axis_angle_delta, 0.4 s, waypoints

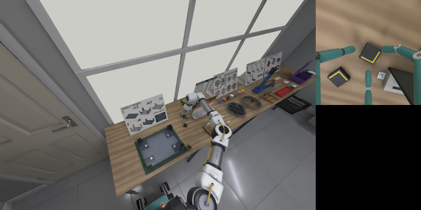R 632 -599 34, 6 -4 -100, -21 -98 3, 66, tips 0 -40 199, 34 20 200, -34 20 199. Base. Camera 164 -46 966, 59 -29 -75, -44 -90 0

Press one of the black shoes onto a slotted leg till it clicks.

position: 0.4 -0.3 -2.3; rotation: 0.57 0.82 -0.01 4.3; gripper: 5.7; thumb: 0.0 0.5 0.0; index: -0.4 -0.3 0.0; middle: 0.4 -0.2 0.0
base: 0.0 0.0 0.0
